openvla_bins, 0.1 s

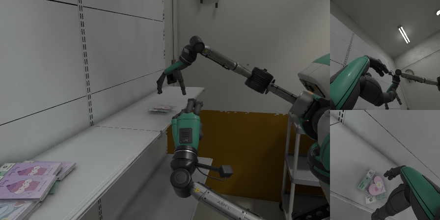R 29 -79 1156, 2 96 27, -93 -8 35, 94, tips 14 -8 124, 24 101 125, 6 101 126, -10 40 61, -22 41 55. L 98 17 787, 29 -29 91, 14 95 26, 46, tips 15 -16 124, 24 -78 126, 6 -77 125, -10 -40 66, -22 -39 60. Camera 1426, -3 -97 -25

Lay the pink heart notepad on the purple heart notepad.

139 125 123 128 128 128 248 128 128 128 128 128 128 128 128 128 128 127 129 128 128 128 128 128 128 128 128 128 123 128 128 128 128 128 128 128 128 128 128 128 128 128 128 128
